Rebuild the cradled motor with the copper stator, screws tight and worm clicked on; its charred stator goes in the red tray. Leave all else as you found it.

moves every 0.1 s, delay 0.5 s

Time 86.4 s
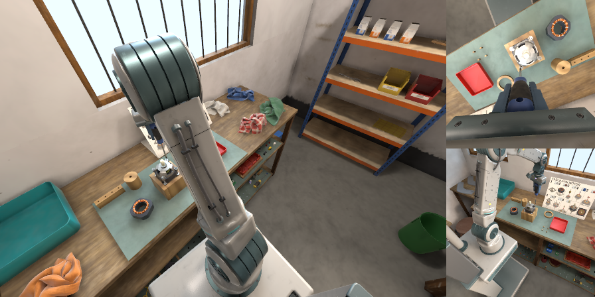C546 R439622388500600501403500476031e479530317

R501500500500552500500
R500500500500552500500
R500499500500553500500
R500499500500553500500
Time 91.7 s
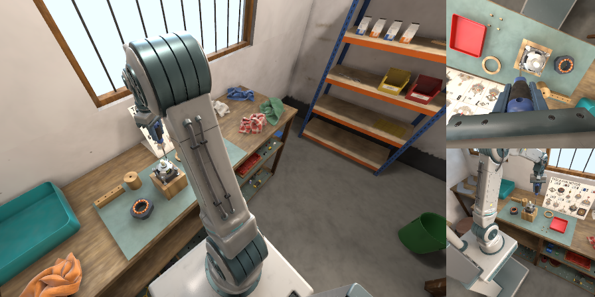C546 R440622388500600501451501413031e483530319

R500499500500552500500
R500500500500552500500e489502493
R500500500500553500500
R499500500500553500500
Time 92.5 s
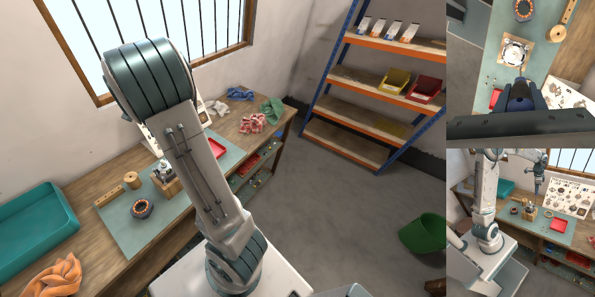C546 R439622388499600500420499560031e476530315

R501500500500549500500
R500504500500530500500
R500507500500511500500
R500506500
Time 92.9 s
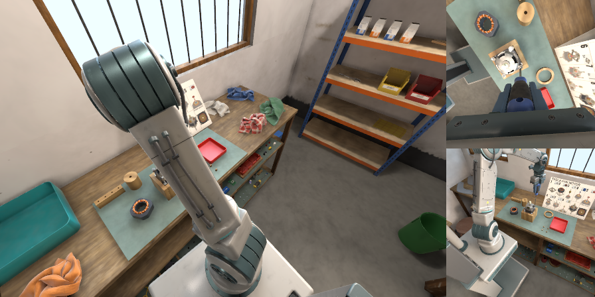C546 R439622388500600500477500597031e472531312

hold
hold
R500502499500477500500
R500502499500455500500
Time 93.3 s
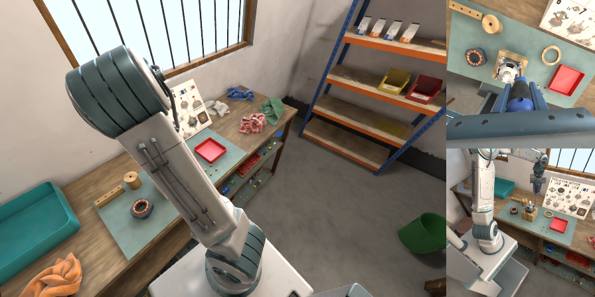C546 R439623388500600500533500594031e469533311

R500502499500447500500
R500502500499446500500
R500502500499446500500
R501502500499446500500
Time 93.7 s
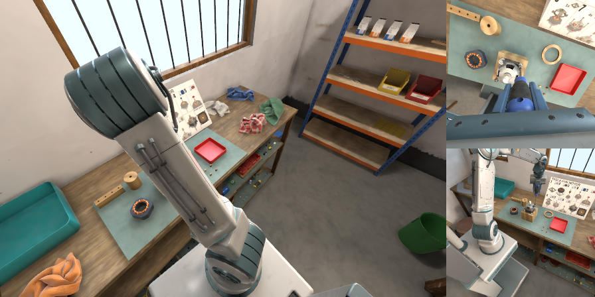C546 R439623388500600500531500595031e469532312

R501502500500446500500
R500502500500446500500
R500502500500445499500
R500502500500445499500
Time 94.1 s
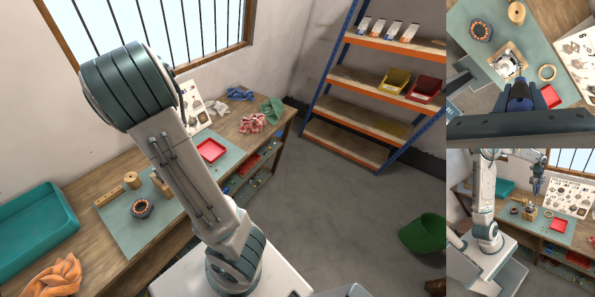C546 R439623388500600501455499589031e474531314

R501502500500446500500
R501502500500446500500
R501502501500446500500
R500502501500446500500
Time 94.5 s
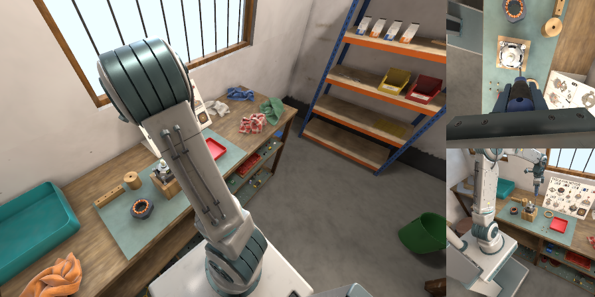C546 R439623388500600501404499530031e478530317

R500502501500446500500
R500502500501445500500
R500502500501445500500
R500502501500446500500
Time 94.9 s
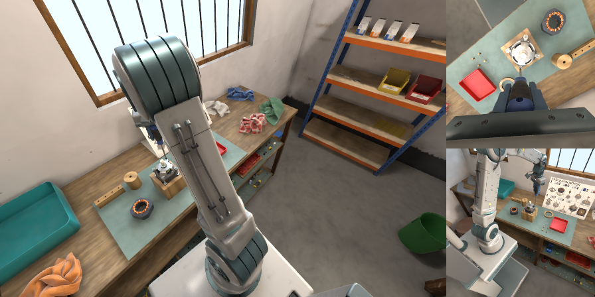C546 R439623388499600501418500443031e481530319

R500502501500446500500
R500502500500446500500
R500502500501446500500
R500502500500446500500e504500503
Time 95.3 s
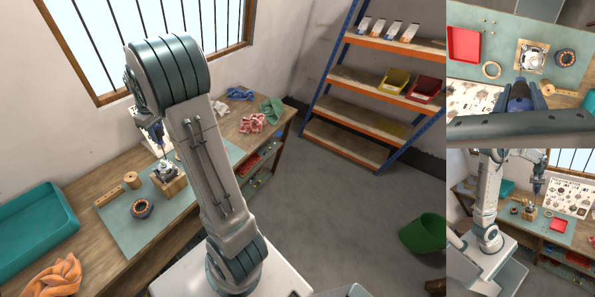C546 R439623388499600501474501403031e485530321

R500502501500445501500
R500501500500449500500
R499498500500468500500
R500494500500492500500
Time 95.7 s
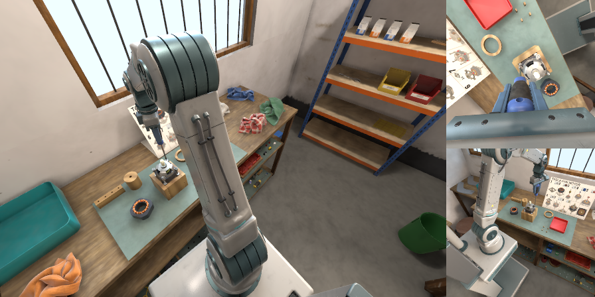C546 R439623388500600501551501414031e487530323

R500494500500520501500
R501497501500542501500
R500499501500551500500
R500500501500552499500
